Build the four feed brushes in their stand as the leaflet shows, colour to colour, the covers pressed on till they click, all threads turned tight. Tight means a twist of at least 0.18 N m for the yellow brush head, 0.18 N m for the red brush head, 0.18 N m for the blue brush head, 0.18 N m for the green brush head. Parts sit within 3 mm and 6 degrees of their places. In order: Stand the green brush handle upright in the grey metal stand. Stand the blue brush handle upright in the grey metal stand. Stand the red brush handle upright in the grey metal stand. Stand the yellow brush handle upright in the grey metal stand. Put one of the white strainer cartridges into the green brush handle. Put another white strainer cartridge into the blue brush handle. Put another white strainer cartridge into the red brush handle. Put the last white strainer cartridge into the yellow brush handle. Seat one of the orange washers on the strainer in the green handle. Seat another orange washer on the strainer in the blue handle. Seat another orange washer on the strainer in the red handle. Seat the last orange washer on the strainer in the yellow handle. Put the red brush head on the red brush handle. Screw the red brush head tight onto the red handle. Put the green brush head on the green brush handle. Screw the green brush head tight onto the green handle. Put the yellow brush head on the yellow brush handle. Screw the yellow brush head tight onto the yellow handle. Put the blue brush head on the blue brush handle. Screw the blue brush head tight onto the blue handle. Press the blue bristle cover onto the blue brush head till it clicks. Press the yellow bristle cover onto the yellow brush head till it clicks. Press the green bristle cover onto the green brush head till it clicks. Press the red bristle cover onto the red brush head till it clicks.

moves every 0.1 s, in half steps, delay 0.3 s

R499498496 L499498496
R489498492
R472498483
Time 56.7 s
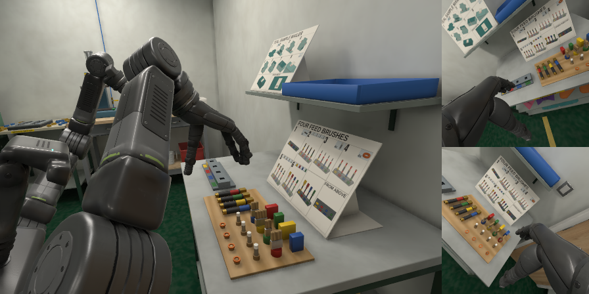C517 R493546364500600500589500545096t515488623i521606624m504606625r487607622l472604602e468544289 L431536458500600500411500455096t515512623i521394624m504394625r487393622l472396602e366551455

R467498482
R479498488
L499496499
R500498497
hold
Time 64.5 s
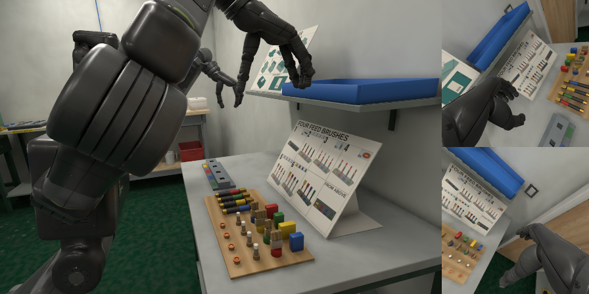C517 R521508360500600500598500520096t515488623i521606624m504606625r487607622l472604602e474510302 L507533491502600498406503535038t515480624i521427626m504427625r488427622l472423609e435535533

R446498392 L488584449497540497500t500498499i500503499m500502499
R445498390500502500500e441534451 L490586448499540499500t501490498i500506499m500503499
R447498395e430526454 L488586446499540499500t500499500i500501500m500501500
R455496409e430514463 L488586449499540499500t500495499i500502500m500501500
R465496432e449510475 L488584449497540497500t499503501i500497500m500498500
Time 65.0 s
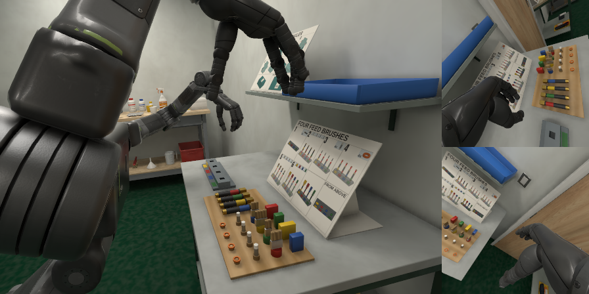C517 R508508333500600500598500520096t515488623i521606624m504606625r487607622l472604602e463520287 L505554478503600495424506564024t515473624i521435625m504434625r488433622l472431610e433547536

R478498462e469506486 L488586449497540497500m500499500
L490586451497540497500
R500498500 L490586451499540499500
L490584451499540499500t500501500
L490586451497540497500
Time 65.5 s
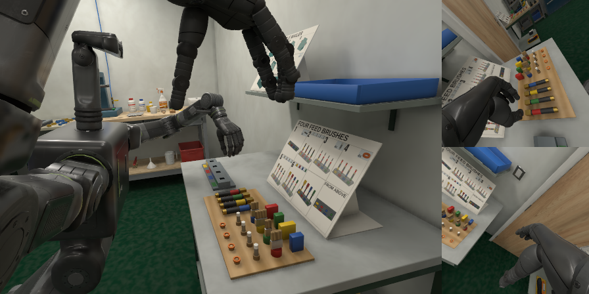C517 R500508316500600501598500520096t515488623i521606624m504606625r487607622l472604602e449524278 L502575465503600493450508586022t515471624i521434625m504434625r488433622l472431610e434558535

L490584451497538497500
L490578462499530499500
L493562476499520499500
L496536490
L497514497
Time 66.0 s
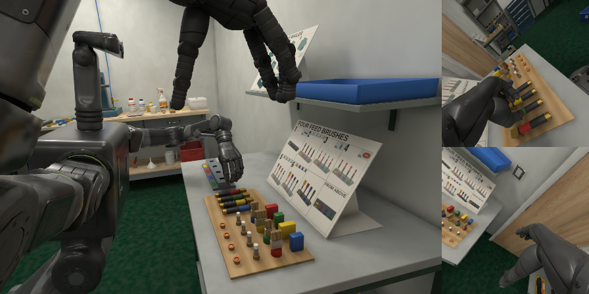C517 R500508316500600500598500520096t515488623i521606624m504606625r487607622l472604602e449524278 L500597453502600490481510598024t515473624i521434625m504434625r488433622l472431610e440569530

L499500501500500500500
L499498501
hold
hold
hold
R497498506 L497496503
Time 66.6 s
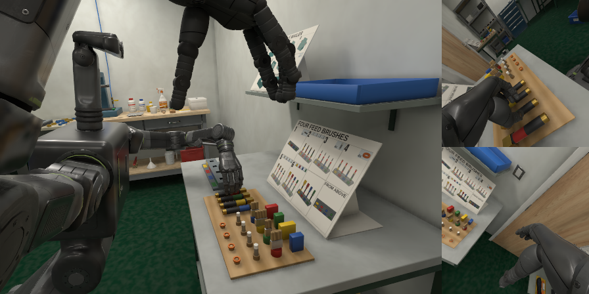C517 R500508316500600500598500520096t515488623i521606624m504606625r487607622l472604602e449524278 L500603451501599490487510599024t515473624i521434625m504434625r488433622l472431610e441574528

hold
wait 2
L500514503
L503528503
L503538503
L501536501
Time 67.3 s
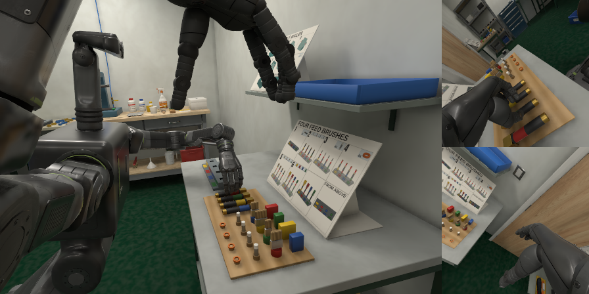C517 R500508316500600500598500520096t515488623i521606624m504606625r487607622l472604602e449524278 L499603451501599490487510599024t515473624i521434625m504434625r488433622l472431610e441574528

L499528501
L497518500
L499508501
hold
hold
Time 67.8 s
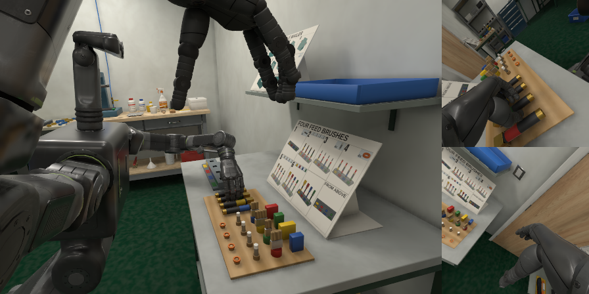C517 R500508316500600500598500520096t515488623i521606624m504606625r487607622l472604602e449524278 L500611451501599490487510599024t515473624i521434625m504434625r488433622l472431610e440577528

Lm500499501
Lt500495500i500503500m500504500r500505500l500506500
hold
Li500503500m500505500r500505500l500506500
Li500504500m500504500r500505500l500506500
Lt500499500i500499500m500499500l500503500
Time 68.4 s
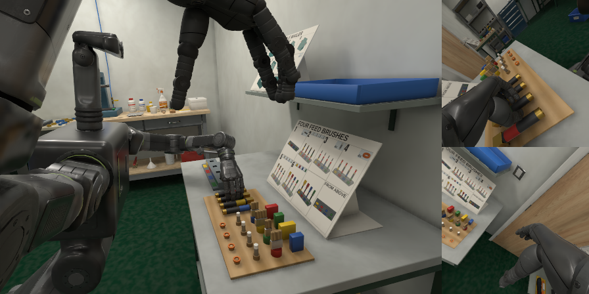C517 R500508316500600500598500520096t515488623i521606624m504606625r487607622l472604602e449524278 L500612451502599490487511599019t515470624i521435625m504436625r488435622l472434610e440578528

Lt501490497i500503499m500501499
Lt502481493i500507497m500503498r500503499
Lt503476491i499511496m500506497r500504499
Lt502478492i499512496r501505498
Lm500507498
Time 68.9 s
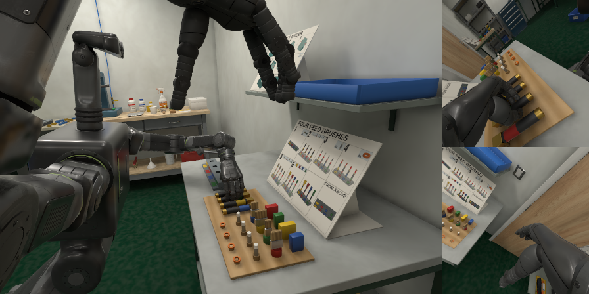C517 R500508316500600500598500520096t515488623i521606624m504606625r487607622l472604602e449524278 L500612451501599490487510599016t515468624i521437625m504438625r487440622l472440610e440578528

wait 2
Lr500504499
L499496501
L499474501
L499450501e507474504
L499432501
L497428503
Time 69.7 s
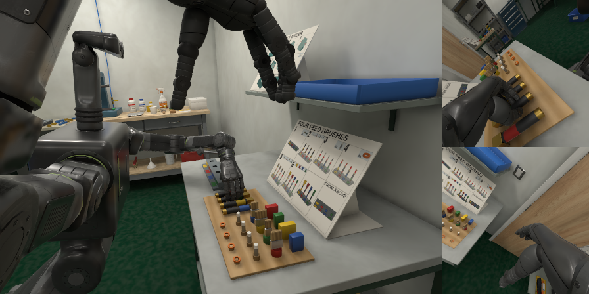C517 R500508316500600500598500520096t515488623i521606624m504606625r487607622l472604602e449524278 L500612451501599490487510599014t515467624i521437625m504438625r487440622l472440610e440578528

L497426503
L499428504499498501500
L499436510490492507500t500479492m501506497
L497448520482484513500
L498462531476478516500
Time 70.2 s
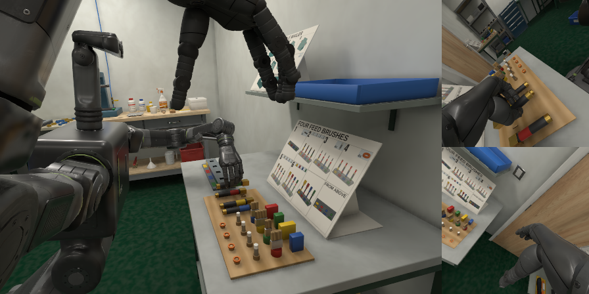C517 R500508316500600500598500520096t515488623i521606624m504606625r487607622l472604602e449524278 L500596451501599490487510599014t516467624i520437625m504439625r487442622l472440610e442571528

R497496503 L498476534472476517500
L496488535471476519500
L496494535471476519500
L496498535471476519500
L498498534471474519500e451504519
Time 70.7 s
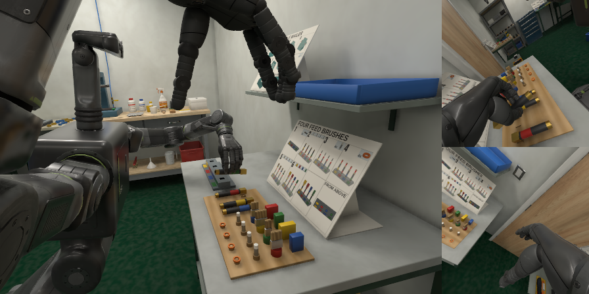C517 R500508316500600500598500520096t515488623i521606624m504606625r487607622l472604602e449524278 L499586456493596472471524592014t516467624i520437625m504439625r487442622l472440610e438570531

L496500533471474519500
L496498533472476517500
L495500534472476517500
L495500534472476520500t499479492
L493502533472476520500
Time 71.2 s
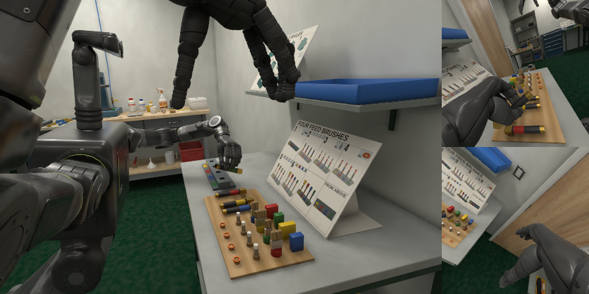C517 R500508316500600500598500520096t515488623i521606624m504606625r487607622l472604602e449524278 L499585463488584447448539576014t516467624i520437625m504439625r487442622l472440610e426572536

L495502531471476519500
L496500533472474517500
L495500531471474519500
L493500533471476519500
L492504531471476519500e456510502
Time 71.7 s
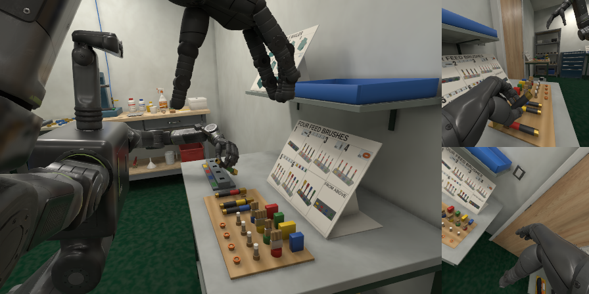C517 R500508316500600500598500520096t515488623i521606624m504606625r487607622l472604602e449524278 L497585470489566426428545552014t515467624i520437625m504439625r487442622l472440610e414573538

L495502531473476519500e455518498
L493504530472476520500e455522495
L495500531471476519500e455518495
L493504530471476519500e453520493
L493502530471476519500e453522491
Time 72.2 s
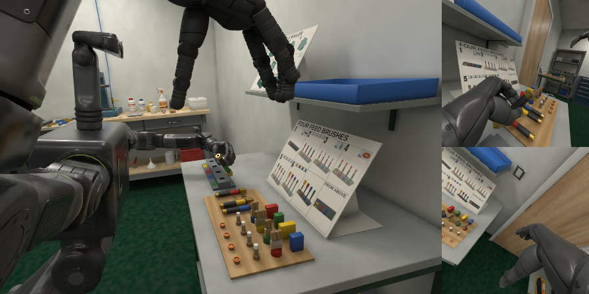C517 R500508316500600500598500520096t515488623i521606624m504606625r487607622l472604602e449524278 L497585477497546411412542524014t515467624i520437625m504439625r487442622l472440610e403574539

L492502528471476519500e452526486
L492502528471476519500e453532482
L493504527471476519500t498479492e453536479
L493504527473476519500e454540475
L493504527473476519500e456538474
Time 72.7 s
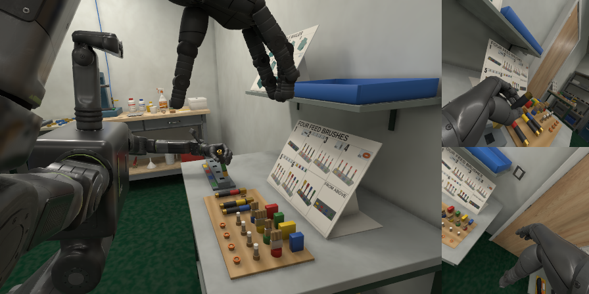C517 R500508316500600500598500520096t515488623i521606624m504606625r487607622l472604602e449524278 L495585485512523403405530496014t515467624i520437625m504439625r487442622l472440610e392579537

L493506524476480516500e462536474
L495508517480484512500r501504498e474530478
L499504510e486518486
hold
L501498501500500500500
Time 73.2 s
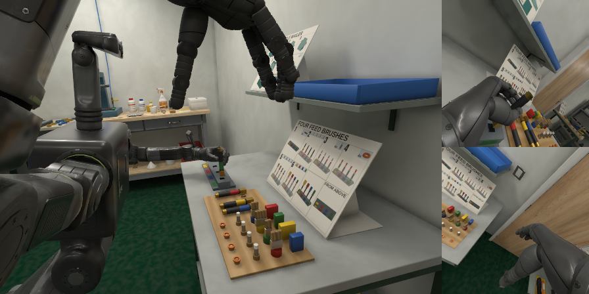C517 R500508316500600500598500520096t515488623i521606624m504606625r487607622l472604602e449524278 L494586491528504404405512472014t515467624i520437625m504439625r487441622l472440610e381588531

hold
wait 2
L501500499
hold
L501500499
hold
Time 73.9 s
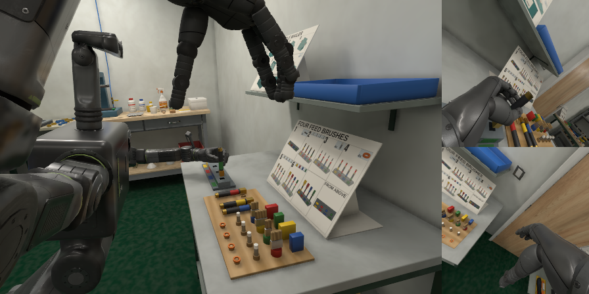C517 R500508316500600500598500520096t515488623i521606624m504606625r487607622l472604602e449524278 L494586492531501405405510469014t515467624i520437625m504439625r488441621l472440610e379590530

hold
L506502494507500510500e506476514
L513504490514502520500e514448531
L517504486519504527500e524426541
L517506489519504527500e526428536
L511506494514502517500e519456521
L506506497507500507500e509490506
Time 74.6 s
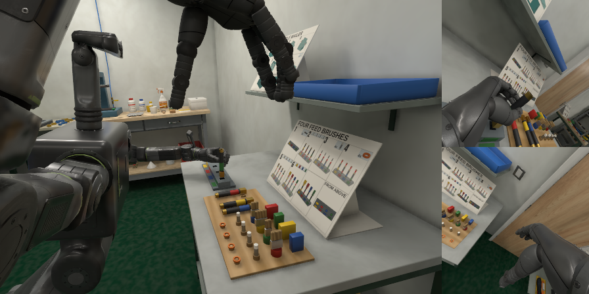C517 R500508316500600500598500520096t515488623i521606624m504606625r487607622l472604602e449524278 L495587491530507405405505470014t515467624i520437625m504439625r488441621l472440610e380586532

L504506496e504514496
L507502496497500497500
L501502499493500490500
L493506504490500485500
L487508510487498482500t499480493i500511497r500503499
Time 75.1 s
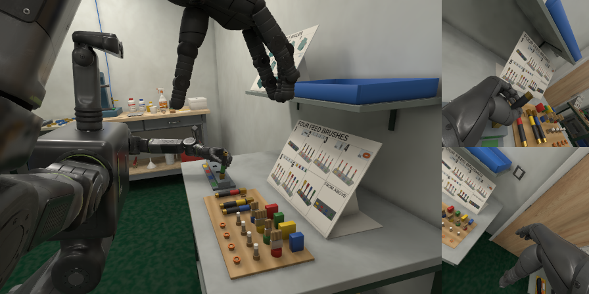C517 R500508316500600500598500520096t515488623i521606624m504606625r487607622l472604602e449524278 L498589489527520406404496472014t515467624i520437625m504439625r488441621l472440610e384578536

L486508509489500483500
L487506507489500483500
L489504509491500486500
L493504507493500490500
L497500503
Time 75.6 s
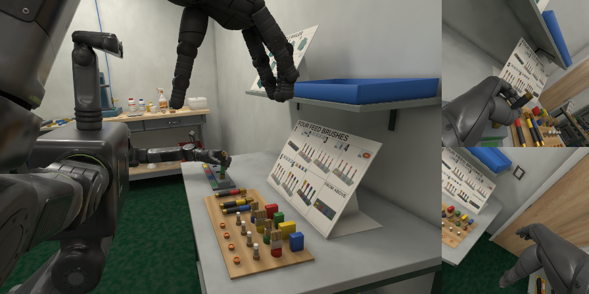C517 R500508316500600500598500520096t515488623i521606624m504606625r487607622l472604602e449524278 L496590490529509405404505471014t515467624i521437625m504439625r488442621l472440610e382592529

hold
hold
L500506500
L499514501499500499500
L499520501
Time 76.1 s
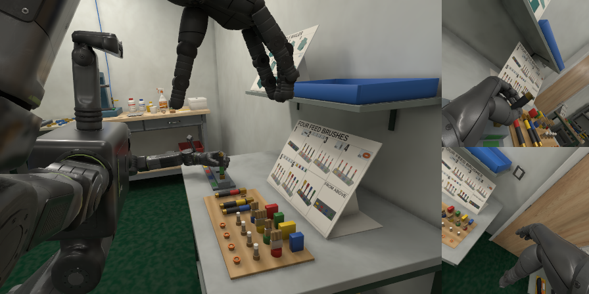C517 R500508316500600500598500520096t515488623i521606624m504606625r487607622l472604602e449524278 L495591491529503404405510471014t515467624i521438625m504439625r488441621l472440610e381599524

L499520501500500497500t500484495i500508498m500505498r500502499
Lt500494498i500503499m500502499r500501500
L499504501499500499500t500501500i500499500m500499500r500499500
L500500500i500499500m500499500l500498500
Lt500501500i500498500m500498500r500498500l500497500
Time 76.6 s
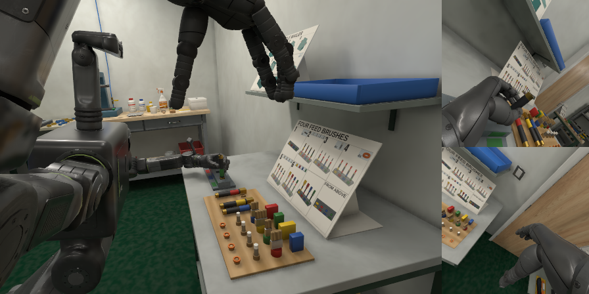C517 R500508316500600500598500520096t515488623i521606624m504606625r487607622l472604602e449524278 L494594491529502404405511471014t515467624i521438625m504439625r487441621l472440610e381602522

Lt500502500i500498500m500497500r500497500l500497500
Lt499504500i500497500m500496500r500496500l500496500
hold
Lt500502500i500499500r500495500l500493500
hold
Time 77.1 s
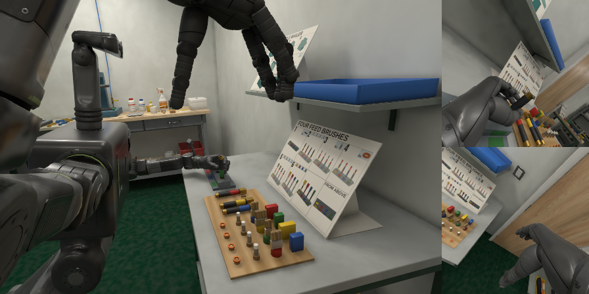C517 R500508316500600500598500520096t515488623i521606624m504606625r487607622l472604602e449524278 L494595491529501404405512471020t515470624i521435625m504436625r487439621l472437610e381603521

hold
Ll501499500
hold
hold
hold
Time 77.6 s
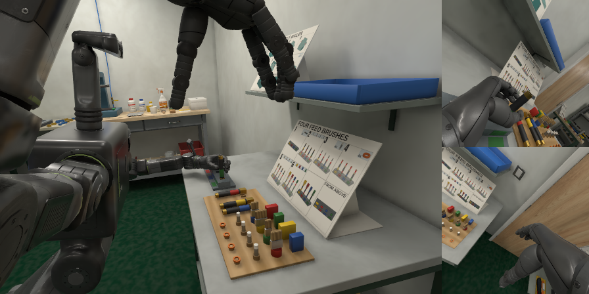C517 R500508316500600500598500520096t515488623i521606624m504606625r487607622l472604602e449524278 L494595491529501404405512471025t515473624i521433625m504433625r487433621l472430610e381603521

hold
hold
hold
hold
L501472501e501496504
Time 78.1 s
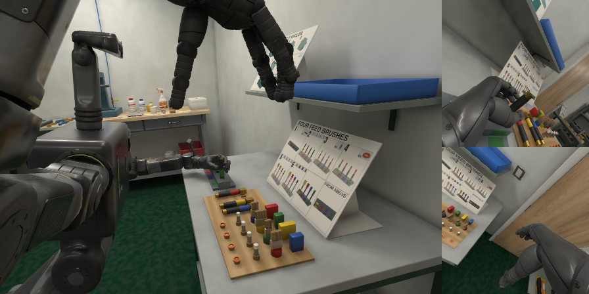C517 R500508316500600500598500520096t515488623i521606624m504606625r487607622l472604602e449524278 L494595491529501404405512471025t515473624i521433625m504433625r487433621l473430610e381603521

L501446501e502486513
L500424500e502470524
L500422500e502460530
L499418501
L500420500501500499500t501499500r500501500l500502500
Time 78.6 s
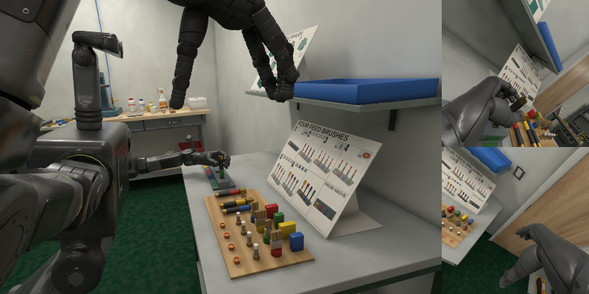C517 R500508316500600500598500520096t515488623i521606624m504606625r487607622l472604602e449524278 L495588491529501404405512471025t515473624i521433625m504433625r487433621l473430610e381602522

L503430491507506496500i500501500
L507442479514512491500
L508466469521520487500
L509488462527524484500
L509506459528524483500
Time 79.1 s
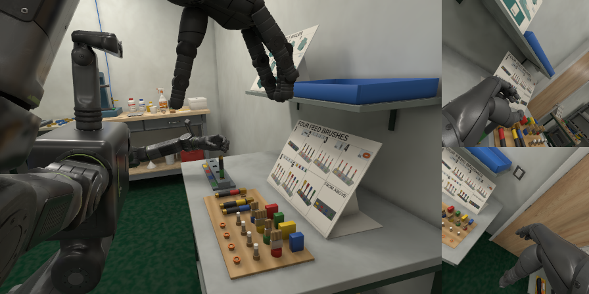C517 R500508316500600500598500520096t515488623i521606624m504606625r487607622l472604602e449524278 L495570490527504404405514474024t515472624i521433625m504433625r487433621l473431610e382591530

L509512459528524483500
L511514457531524483500
L511514457531526483500
L509514456531524483500e555498501
L508514457528524483500e555498498
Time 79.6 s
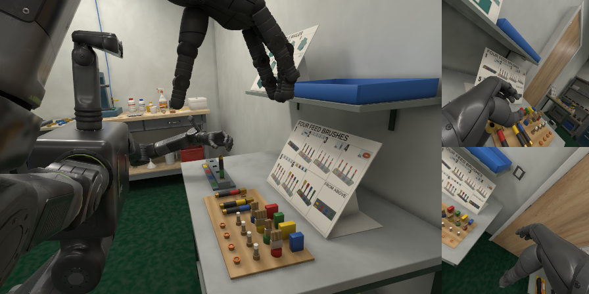C517 R500508316500600500598500520096t515488623i521606624m504606625r487607622l472604602e449524278 L496570480510523403405530498024t515472624i521434625m504433625r487433621l473431610e393590532

L508512457528524483500
L508514457529524481500
L508514455529524481500
L508514455531524483500
L507512456530524484500
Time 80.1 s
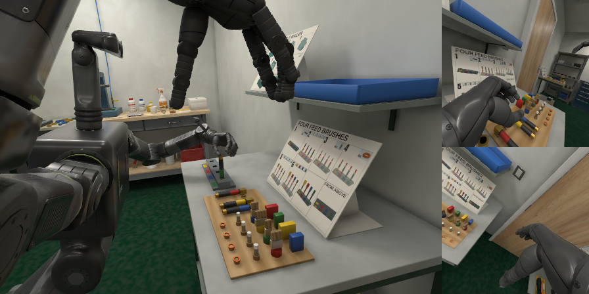C517 R500508316500600500598500520096t515488623i521606624m504606625r487607622l472604602e449524278 L498574470495547412412540527024t515472624i521434625m504433625r487433621l473431610e408590532

L507512456528524483500
L507514456529526481500
L505514455529526481500
L505512455531524483500
L507512453528524483500
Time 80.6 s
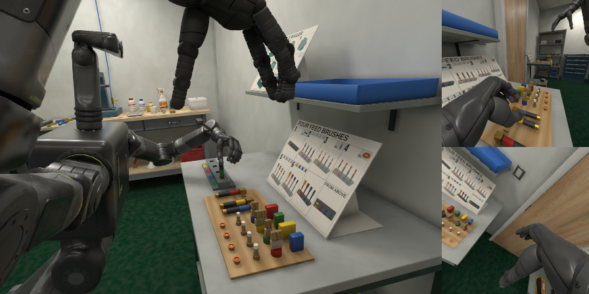C517 R500508316500600500598500520096t515488623i521606624m504606625r487607622l472604602e449524278 L500579459486569428427542554024t515472624i521434625m504433625r487433621l473431610e422590529

L505514455528524483500
L505516455529526481500
L502514455529524481500
L504514453529524481500
L504514453529524481500
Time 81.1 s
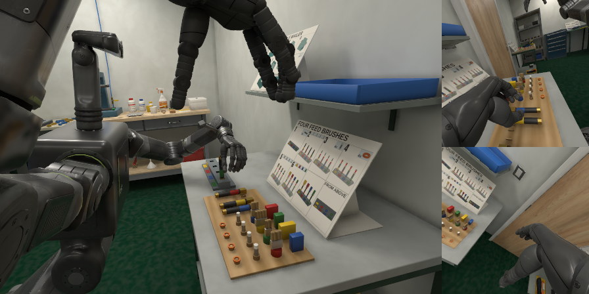C517 R500508316500600500598500520096t515488623i521606624m504606625r487607622l472604602e449524278 L502584449485586451447534578024t515472624i521434625m504433625r487433621l473431610e437588524

L504516453530526484500
L502518455530526484500
L502522455528524483500
L501536456527524481500
L500552460525522483500
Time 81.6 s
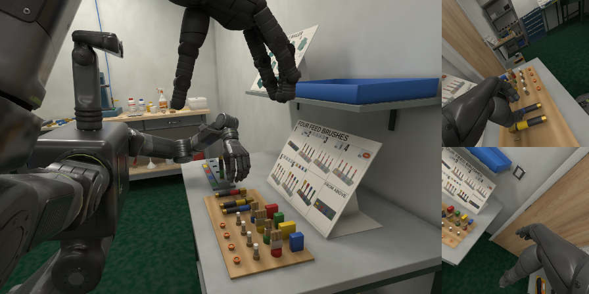C517 R500508316500600500598500520096t515488623i521606624m504606625r487607622l472604602e449524278 L503588438490597478470518593024t515472624i521434625m504433625r487433621l473431610e450584516

L498564476517514489500
L498560490
L497542500
L499516501500500500500
hold
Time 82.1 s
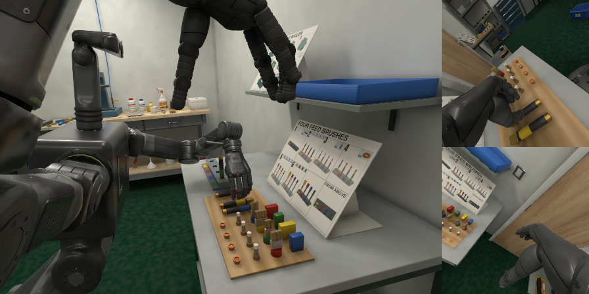C517 R500508316500600500598500520096t515488623i521606624m504606625r487607622l472604602e449524278 L505600430500600498487502599024t515472624i521434625m504433625r487433621l473431610e459583508

hold
hold
hold
L497496503
L496496504
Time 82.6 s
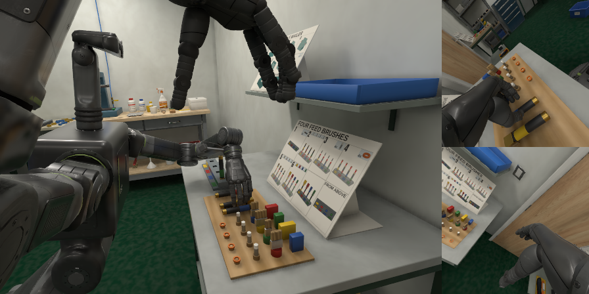C517 R500508316500600500598500520096t515488623i521606624m504606625r487607622l472604602e449524278 L505604430500600499487501599024t515472624i521434625m504433625r487433621l473431610e457586508

hold
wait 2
L499514501
L499528501
L497538503
L499534501
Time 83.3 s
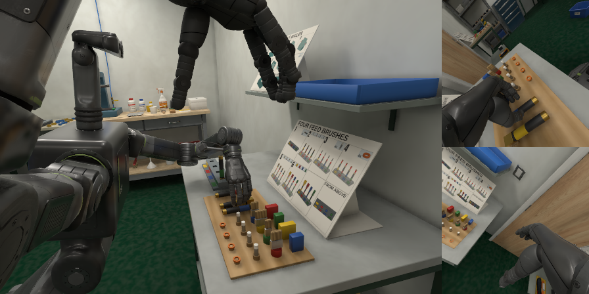C517 R500508316500600500598500520096t515488623i521606624m504606625r487607622l472604602e449524278 L504603430500600498487502599024t515472624i521434625m504433625r487433621l473431610e457586508

L497526500
L497518500
L499508501
hold
L499500501
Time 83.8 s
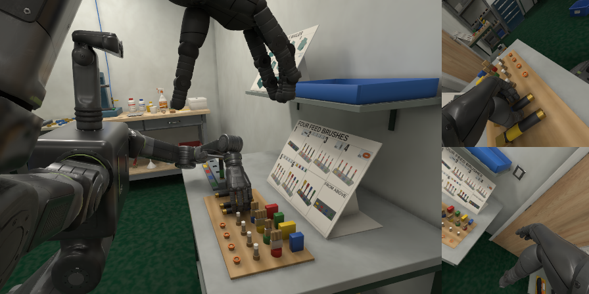C517 R500508316500600500598500520096t515488623i521606624m504606625r487607622l472604602e449524278 L504611430500600498487502599024t515472624i521434625m504433625r487433621l473431610e455589508

Lt500498500i500502500m500502500r500502500l500503500
Lt500496500i500505500m500505500r500504500l500505500
Lr500504500l500506500
Lt500495500i500505500m500505500r500504500l500506500
Lt499500500i500500499m500505500r500504500l500506500
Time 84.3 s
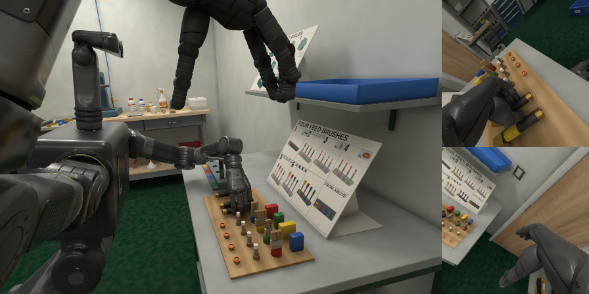C517 R500508316500600500598500520096t515488623i521606624m504606625r487607622l472604602e449524278 L504612430500600498487502599022t515472624i521435625m504434625r487435621l473433610e454590508

Lm500505500r500504500l500506499
Lt501490497i500505499m500501499r500505500l500502499
Lt502480494i500510498m500502498
Lt503473490i499513496m500505497r500503499
Lt502475491r501504498
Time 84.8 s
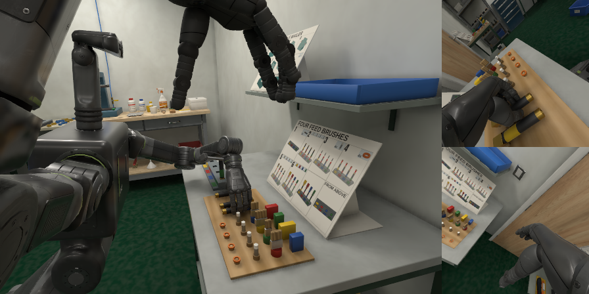C517 R500508316500600500598500520096t515488623i521606624m504606625r487607622l472604602e449524278 L504612430500600499487501599017t515471625i521438625m504440626r487441621l472443609e455590508

Li499514495r501505498
Lm501506497r501504498
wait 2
L499474501e509484506
L499450501
L499430501
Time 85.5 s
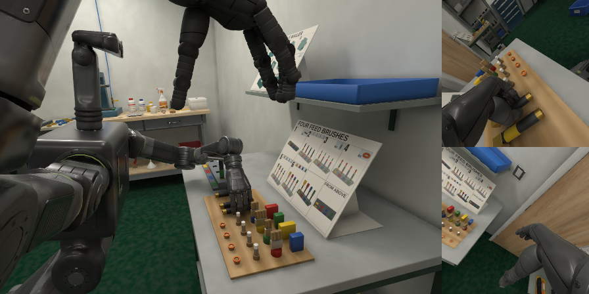C517 R500508316500600500598500520096t515488623i521606624m504606625r487607622l472604602e449524278 L504613430500600498487502599014t516468624i521439625m504439625r488441621l472442609e454590508

L497430500m500506498r500502499
L497428500
L497426503
L497430511496498501500
L496434521492494506500
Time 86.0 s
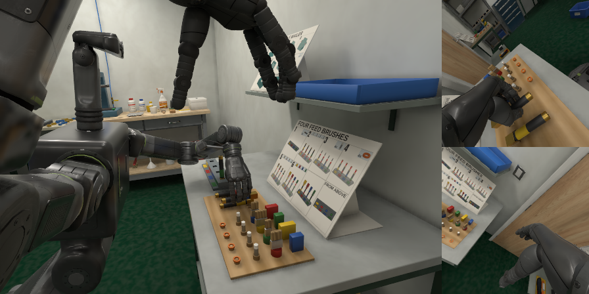C517 R500508316500600500598500520096t515488623i521606624m504606625r487607622l472604602e449524279 L504600430500600498487502599014t516468624i521439625m504440625r488441621l472442609e458585509

L493442538485486510500
L494448552479482513500
L491458564475478517500
L491462569472476517500
L489466568471476519500
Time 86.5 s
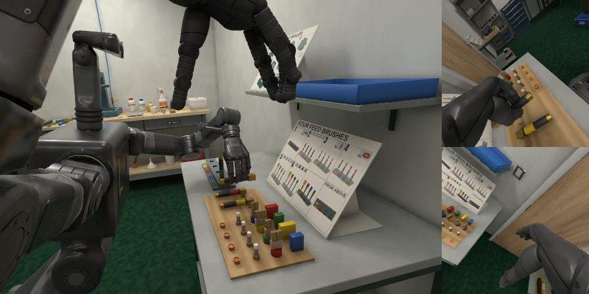C517 R500508316500600500598500520096t515488623i521606624m504606625r487607622l472604602e449524279 L504585435496600491481508598014t516468624i521439625m504440625r487441621l472442609e460578511

L489464568471476519500t501477492
L489466568472476520500
L491468569473476519500
L489468568473476519500
L489466568472476517500e444498535
